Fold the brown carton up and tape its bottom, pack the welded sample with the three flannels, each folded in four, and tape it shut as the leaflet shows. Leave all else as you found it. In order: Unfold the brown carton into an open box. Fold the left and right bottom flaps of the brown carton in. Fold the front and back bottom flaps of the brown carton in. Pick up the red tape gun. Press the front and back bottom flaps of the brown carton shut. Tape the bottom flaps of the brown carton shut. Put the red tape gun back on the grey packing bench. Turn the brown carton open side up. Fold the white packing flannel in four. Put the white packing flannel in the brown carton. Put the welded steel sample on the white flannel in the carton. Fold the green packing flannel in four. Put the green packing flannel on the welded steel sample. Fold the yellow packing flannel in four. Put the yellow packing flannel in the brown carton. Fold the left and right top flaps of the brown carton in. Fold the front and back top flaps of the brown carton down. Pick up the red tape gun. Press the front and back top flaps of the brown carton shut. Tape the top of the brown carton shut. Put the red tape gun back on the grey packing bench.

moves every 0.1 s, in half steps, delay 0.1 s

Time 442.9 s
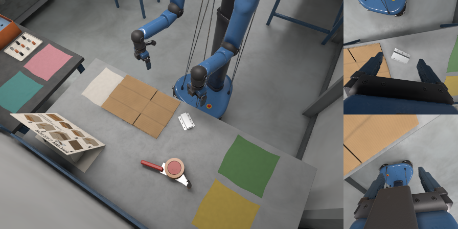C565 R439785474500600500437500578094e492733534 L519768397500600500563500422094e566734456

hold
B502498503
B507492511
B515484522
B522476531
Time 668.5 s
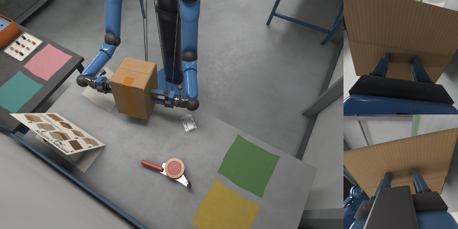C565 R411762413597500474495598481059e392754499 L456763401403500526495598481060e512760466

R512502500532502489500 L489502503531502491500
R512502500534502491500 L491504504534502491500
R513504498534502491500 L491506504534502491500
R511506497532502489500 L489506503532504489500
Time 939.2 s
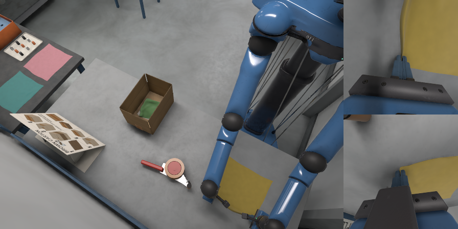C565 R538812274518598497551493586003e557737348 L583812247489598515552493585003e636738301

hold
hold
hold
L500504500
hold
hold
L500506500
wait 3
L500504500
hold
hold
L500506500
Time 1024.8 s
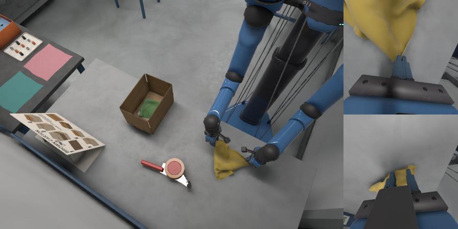C565 R545802344518598489552500586030e572751421 L589807319485599509551500586002e658750367

R508504503
R513504506499502502500
R516506508
R521510508500504504500
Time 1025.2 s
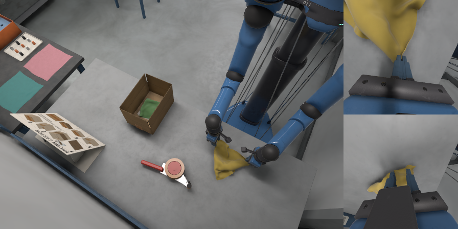C565 R547803345517598488552501585030e573751423 L589807319485599509551500586002e658750367

R523510509500506504500
R524510510498504503500
R524512510499504502500
R523514509499504502500
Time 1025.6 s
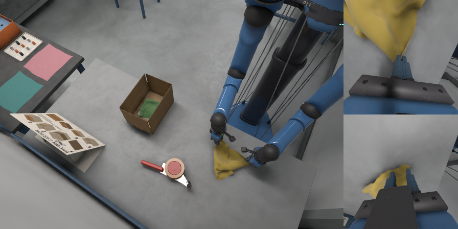C565 R552806347514598487555503583030e575751427 L589807319485599509551500586002e658750367

R518514509498504503500
R513518506
R506520501
R502516501
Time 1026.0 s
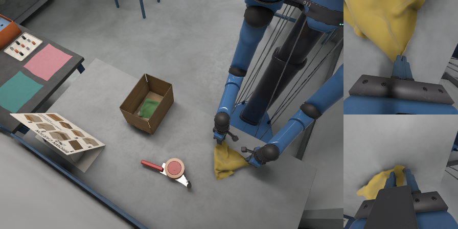C565 R555809348512598486557505582030e577752431 L589807319485599508551500586002e658750367

R500510500
R499506502
hold
hold
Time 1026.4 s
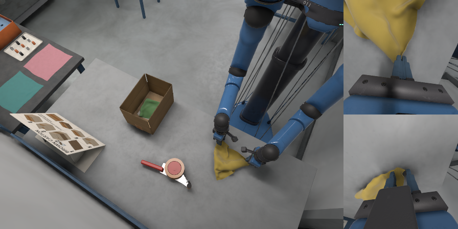C565 R555811349512598486557505582030e577752431 L589807319485599509551500586002e658750367

hold
hold
R501502498
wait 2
R498502499500500500496
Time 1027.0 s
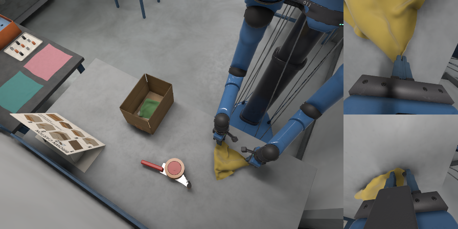C565 R555812348512598486557505582030e577752431 L589807319485599509551500586002e658750367

R498502496
R498500496500500500491
R498502496500500500492
R498502496499500502494
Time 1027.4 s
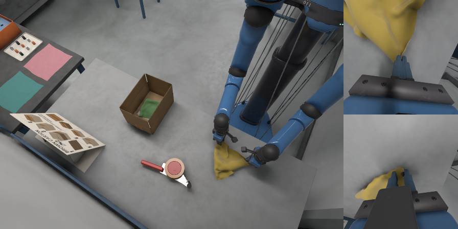C565 R555812348512598486557505582019e577752431 L589807319485599508551500586002e658750367

R498502496
R497502498499500502497
R498504496
R499504497498500499494
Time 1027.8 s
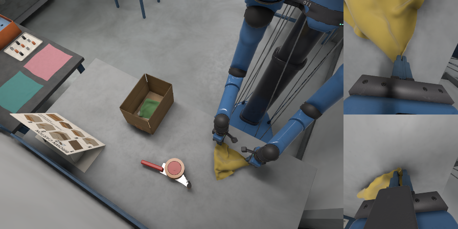C565 R554812347511598485557506582013e577752430 L589807319485599508551500586002e658750367

R500504500498500499494
R499504502500500500495
hold
hold
hold
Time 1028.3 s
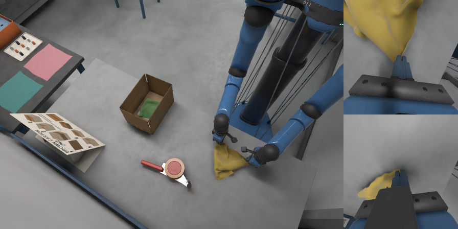C565 R554812346510598484557507582004e577752430 L590807319485599508551500586002e658750367

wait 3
R502506501
hold
hold
R499498502 L500494500499500502500
R497488505501498498500 L502486501496500502500
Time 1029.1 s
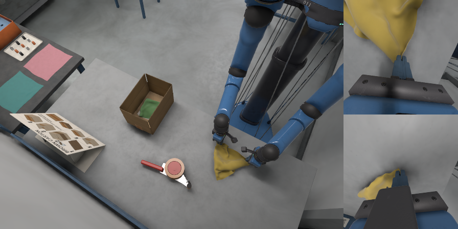C565 R554812346510598484557507582002e577752430 L589807319485599508551500586002e658750367

R496476507500496500500 L506476501492500505500
R496464507500494500500 L508468503490498505500
R492456505499494502500 L509460501489498507500
R488452500495496504500 L503454495486498508500
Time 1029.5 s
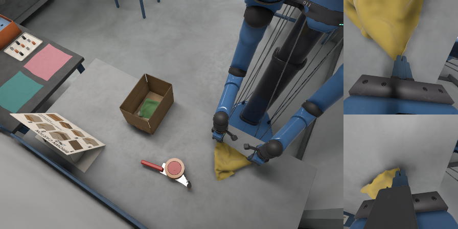C565 R553805348511598484554507584002e577752431 L591801320481598502550508586002e661751370

R485452493491498506500 L497454489486496508500
R483454485489502507500 L493454484488496509500
R482454480486502508500 L493456484488498509500
R482452480486502508500 L493456484486498508500
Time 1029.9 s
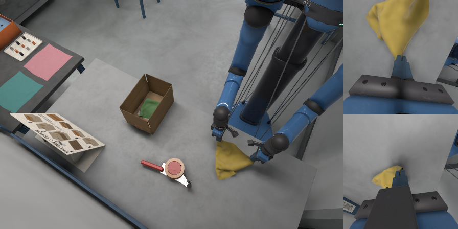C565 R550796346507597479553514583002e577752431 L590792317475597493547519586002e664751373

R483452482486504508500 L493454484486498508500
R484452483485504509500 L493454484486496508500
R484452483486502510500 L492454486486496508500
R484452483486502510500 L492452486486498508500
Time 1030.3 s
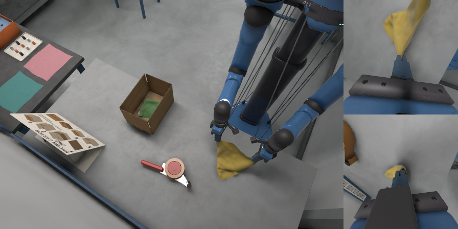C565 R546784341499594466554529579002e577752431 L589781313469593480544532584002e665751373

R486450482486504508500 L492452486488498509500
R489450484486504508500 L494454487488498509500
R490450486486502508500 L494452487489498507500
R490448489486502508500 L494452487489498507500
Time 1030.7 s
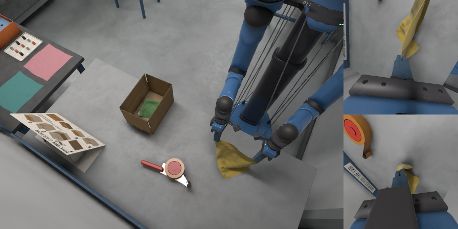C565 R543773338493590457553540575002e577752430 L587770310464589471540543581002e664751373

R490448489488502509500 L495452490487496506500
R491448488488502509500 L495452490487496506500
R493448489486504508500 L496452491489498507500
R494448491486504508500 L498452492489498507500
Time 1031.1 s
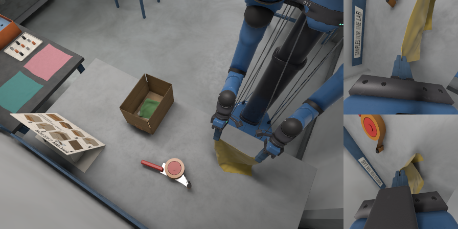C565 R541763336487585449552549570002e576752429 L586760308461584463536551578002e663751372

R496446495489502507500 L498452496489498507500
R498446499490502505500 L498452499489498507500
R498454499491502506500 L498456499490498505500
R498460499491502506500 L498462499492498505500
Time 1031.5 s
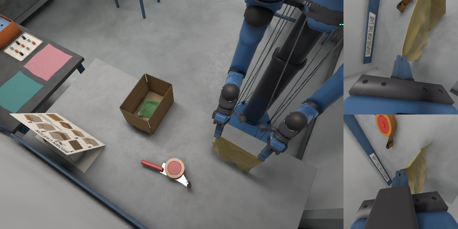C565 R540749334481579441550559563002e576752428 L585748307457578455532560573002e662751372

R500468500 L501472498
R500478500496500502500 L502480501496500502500
L500490500
R500498500
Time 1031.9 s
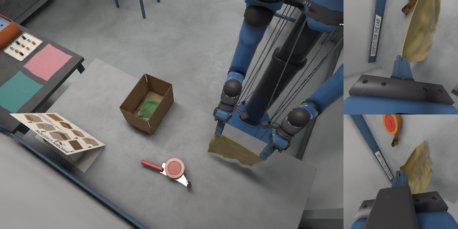C565 R540744334479576439549563561002e575751426 L585743307455576452530563572002e660751371

hold
hold
hold
hold
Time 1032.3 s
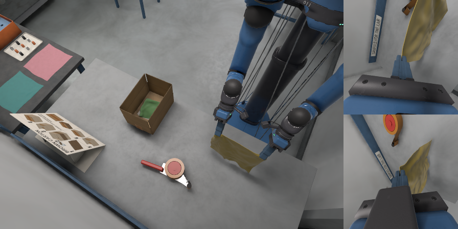C565 R540743334479576438549563560002e575751426 L585743307455575452530563571002e660751371

hold
hold
hold
hold
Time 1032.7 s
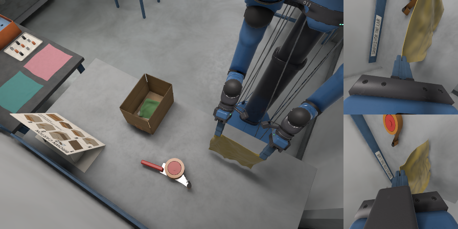C565 R540744334479576438549563560002e575751426 L585743307455575452530563571002e660751371

hold
hold
hold
hold
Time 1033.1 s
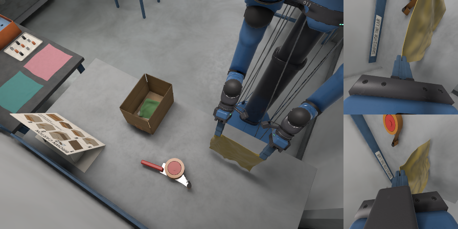C565 R540744334479576438549563560002e575751426 L585743307455575452530563571002e660751371

hold
hold
hold
hold
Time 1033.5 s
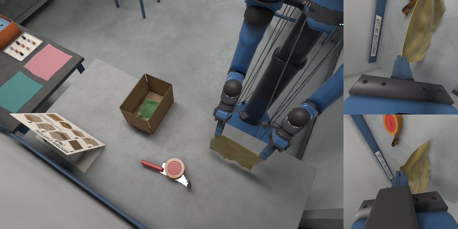C565 R540744334479576438549563560002e575751426 L585743307455575452530563571002e660751371

hold
hold
hold
hold
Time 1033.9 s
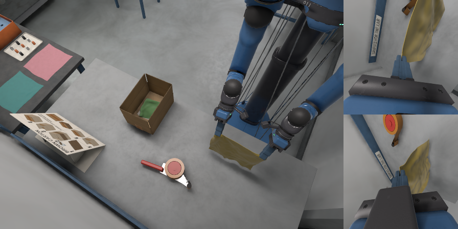C565 R540744334479576438549563560002e575751426 L585743307455575452530563571002e660751371

hold
hold
hold
hold
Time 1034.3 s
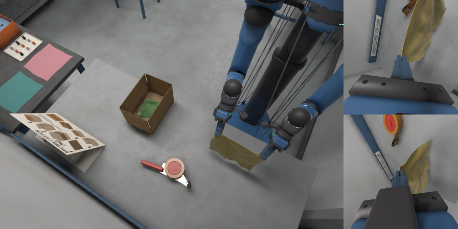C565 R540744334479576438549563560002e575751426 L585743307455575452530563571002e660751371

hold
hold
hold
hold
R498504499 L499506497
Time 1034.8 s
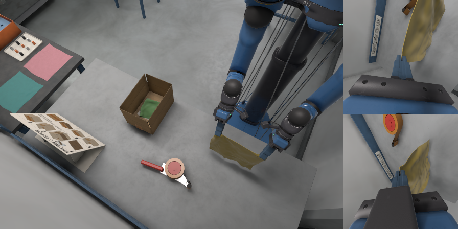C565 R540744334479576438549563560002e575751426 L585743307455575452530563571002e660751371

R498512496 L498512496501500498500
R497522493503500499500 L497522493504500498500
R495528490504500498500 L495528490504500498500
R491532485505500496500 L491532485504500498500
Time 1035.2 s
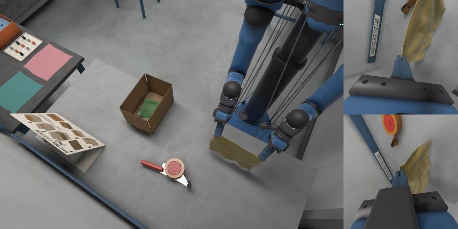C565 R540746334479576439549562561002e575751427 L585745306456576453531562572002e661751371

R488534481505498496500 L489534479505500496500
R486532477504498498500 L487532475507502497500
R484532476504500498500 L484530476506502499500
R485530474505500496500 L485532474504500498500
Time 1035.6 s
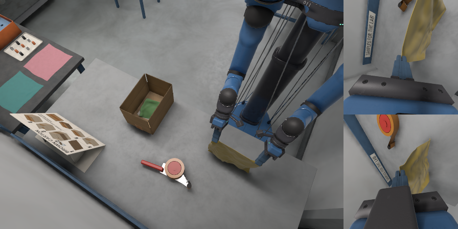C565 R537754329482579442550558564002e574751424 L582753302457579457533558575002e659750369

R485530474504498498500 L485530474504500498500
R484530476506498499500 L485530474504502498500
R484530476506500499500 L487530475505502496500
R485530474504500498500 L485530474505500496500
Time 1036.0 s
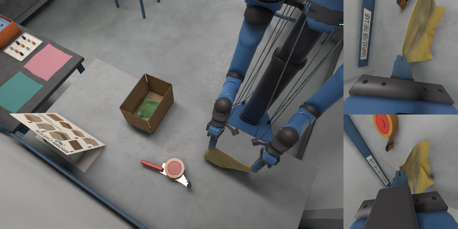C565 R534761323484582445551555567002e572750420 L579760296459582460534555576002e656750366

R485530474504500498500 L484530476504500498500
R484530476505498496500 L484530476504500498500
R484530476505498496500 L485530474504502498500
R485530474504500498500 L485528474504502498500
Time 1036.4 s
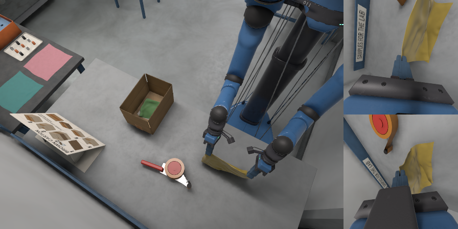C565 R530768317486584448552551569002e569749415 L575767290461584463536551578002e653748362

R485528474504500498500 L485530474504500498500
R485530474504498498500 L485530474504500498500
R484528473504498498500 L485528474504502498500
R485528474504500498500 L484528473504502498500
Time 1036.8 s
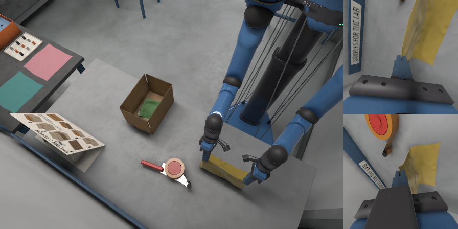C565 R527775311489586451552547571002e566748409 L572774284462586466538548579002e649747358

R485528474504500498500 L484530473504500498500
R484528473504500498500 L484528473504500498500
R484528473504500498500 L485528474504500498500
R485528474504498498500 L485528474504500498500
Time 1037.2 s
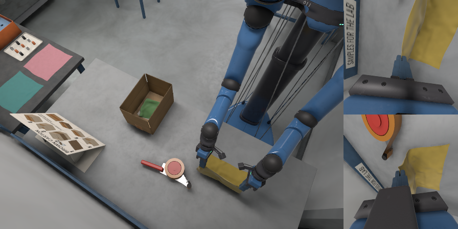C565 R523782305491588454553544573002e563745403 L568781278464588469539544581002e645744352

R484528476503498499500 L485526474504502498500
R486526477503500499500 L487524475
R487522480504500498500 L488522478503500499500
R491514485 L491516485503500499500
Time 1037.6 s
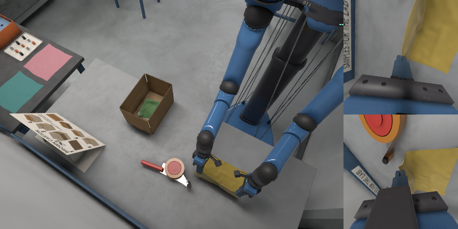C565 R520788300492589456553542574002e560742397 L565787273465589472541542581002e640740347

R494508491 L494510491
R498504496
hold
L502498501
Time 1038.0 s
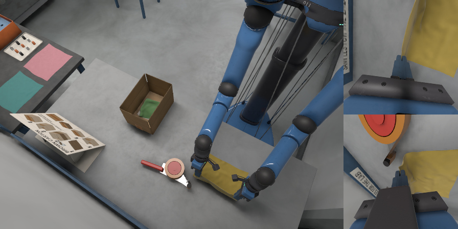C565 R518791297493590457553540575002e558740394 L563790270465590473541540582002e638738344

hold
hold
L500500500501500498500
R501498503 L501498503
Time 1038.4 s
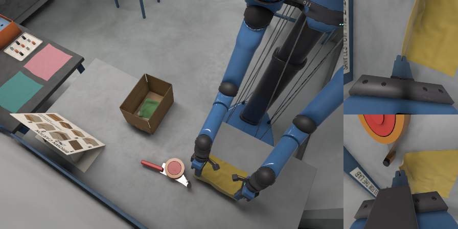C565 R518791297493590457553540575002e558740394 L563790270465590473541540582002e638738344

R503494507 L503494507500500500500
R505488510 L507490511499500502500
R509482515499500502500 L512486519
R512482519496500502500 L516486524496500502500
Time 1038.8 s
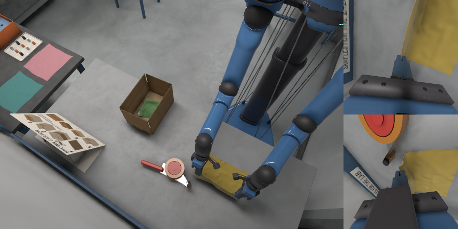C565 R519790298493590457553540575002e559741395 L564789271465590473541541582002e639739345

R516488524493502503500 L516488527493498503500
R516496527492502505500 L515498528493498503500
R516508527492502505500 L516508527492498505500
R515516526492502505500 L516516527491498506500
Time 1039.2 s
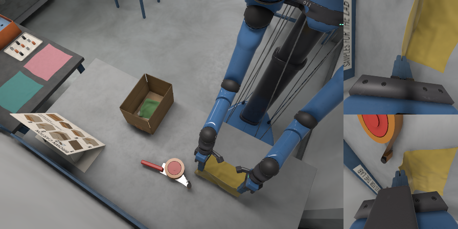C565 R522787304489587452552546572002e563745402 L568787278463587468539545580002e644744352

R515520526491502506500 L516518527491498506500
R516520524490502505500 L515520526490498505500
R516520524490502505500 L514522523490498505500
R514522523490502505500 L514522523491498506500
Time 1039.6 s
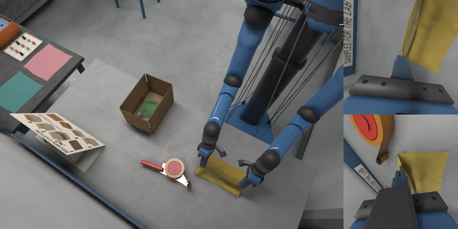C565 R525792310485583446552553567002e568748412 L571792283460583461535553577002e652748360

R512524522490502505500 L512524522490498505500
R511526521491502506500 L512526522490498505500
R512526519491502506500 L513526520490498505500
R512526519490502505500 L513526520490498505500
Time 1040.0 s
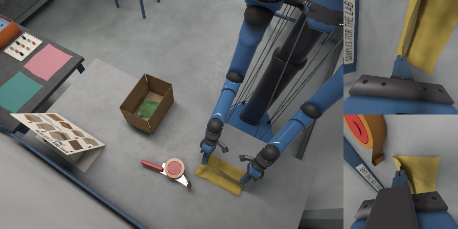C565 R528797314481578441550560563002e572751421 L574797288457578455532560574002e658750367

R512524522490502505500 L512526522491498506500
R512524522491502506500 L512524522491498506500
R514524523491502506500 L512524522490498505500
R515522521492500505500 L512522522492500505500
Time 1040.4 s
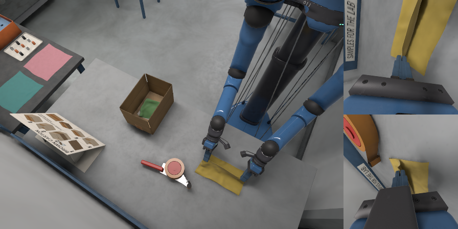C565 R531803319476573436548566557002e576752429 L577803293455573449528566570002e664751373

R512516519493500503500 L513516520495500504500
R510508518 L513510517496498502500
R508502514 L508502514
R505500508499500502500 L505500510
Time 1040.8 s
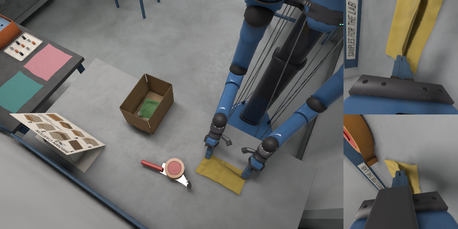C565 R534806323475570433547569555002e579752435 L580806297453570446526569567002e669752377

R502500504
hold
hold
R502498504 L502498504
R505496508 L505496508
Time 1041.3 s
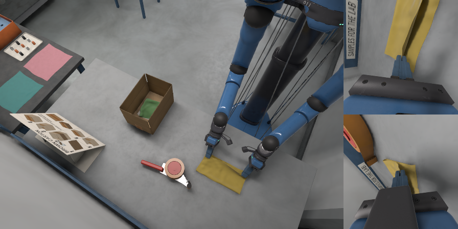C565 R534806324474570433547570555002e579752436 L580806298453570446526569567002e670752378

R506496509 L506496509
R506498509 L506498509
R505498508 L505498508
R503498507500500500514 L503498507500500500514
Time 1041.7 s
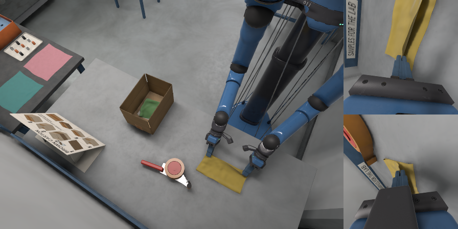C565 R535806326474570433547569555002e580752438 L581806300453570446526569567002e672752379

R503502507 L502500504
L502502504
hold
hold
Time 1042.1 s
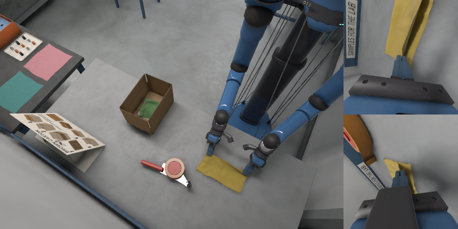C565 R536806327475570433547569555002e581752439 L582806301453570446526569567008e672752380

hold
hold
R504498505 L502498504
R507496511500500500503 L505496510500500500503
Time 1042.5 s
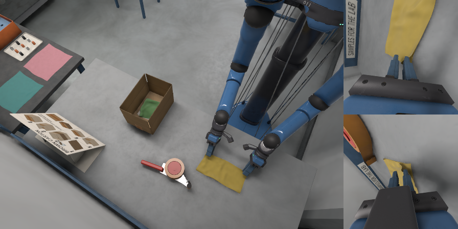C565 R536806327474570433547569555016e581752439 L582806301453570446526569567016e673752380

R508494517 L511496516
R510492518500500500504 L512494519500500500507
R512490519 L510488518
R511486516500500500503 L511486516500500500508
